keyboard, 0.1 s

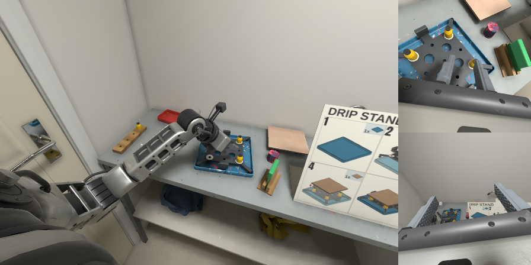R 344 -84 115, 6 19 98, 100 0 -6, 110. L 109 405 454, 62 69 37, 51 0 -86, 37. Base. Head 33 38. Camera 501, 0 61 79, 100 0 0

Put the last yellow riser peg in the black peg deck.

L> a21 f1 w10 q3
